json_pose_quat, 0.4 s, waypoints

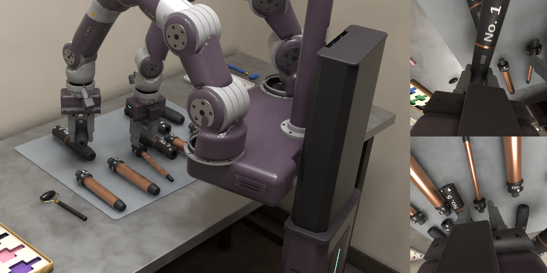R 367 -1 916, 7 -3 -100, 38 92 0, 42. L 459 140 955, 0 0 -100, -76 -65 0, 34. Base. Camera -497 1322 1814, 40 -78 -49, -87 -49 7
{"right": {"position": [0.367, -0.001, 0.916], "rotation": [0.036, 0.195, 0.980, -0.008], "gripper": 0.042}, "left": {"position": [0.459, 0.140, 0.955], "rotation": [0.000, -0.907, 0.421, 0.001], "gripper": 0.034}, "base": [0.000, 0.000, 0.000]}

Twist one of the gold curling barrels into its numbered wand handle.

{"right": {"position": [0.367, 0.001, 0.867], "rotation": [0.048, 0.193, 0.979, 0.035]}, "left": {"gripper": 0.000}}
